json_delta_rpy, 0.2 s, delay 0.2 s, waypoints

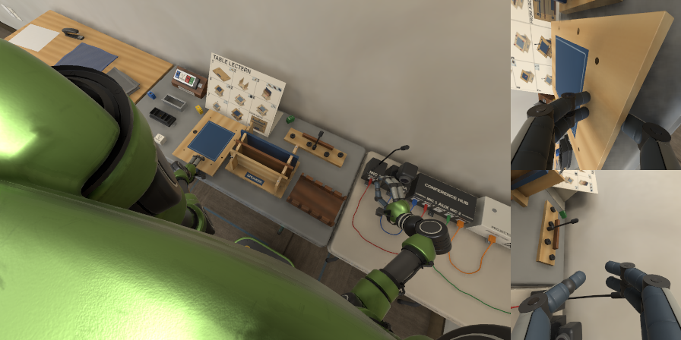R 561 -229 1018, 77 61 -17, 23 -3 97, 26, tips 0 -22 146, 12 21 146, -12 20 146. L 371 515 774, 81 17 -56, -55 -11 -83, 14, tips 0 15 143, 12 -15 146, -12 -16 146. Base. Camera 83 29 1765, 36 20 -91, 50 -87 0

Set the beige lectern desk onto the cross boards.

{"right": {"position": {"x": 0.1, "y": 0.0, "z": -0.4}, "rotation": {"roll": -0.2, "pitch": -0.2, "yaw": 0.5}, "grip": 0.33, "thumb": {"thumb_x": 0.0, "thumb_y": -9.5, "thumb_z": 0.0}, "index": {"index_x": 0.0, "index_y": 9.5, "index_z": 0.0}, "middle": {"middle_x": 0.0, "middle_y": 10.5, "middle_z": 0.0}}, "left": {"position": {"x": 0.1, "y": -0.3, "z": 8.2}, "rotation": {"roll": -0.6, "pitch": 2.0, "yaw": 0.2}, "grip": 0.00, "thumb": {"thumb_x": 0.0, "thumb_y": -28.6, "thumb_z": -16.7}, "index": {"index_x": 0.0, "index_y": 28.8, "index_z": -15.7}, "middle": {"middle_x": 0.0, "middle_y": 29.8, "middle_z": -15.8}}, "base": {"forward": 0.3, "left": 0.2, "turn_left": 0.0}}
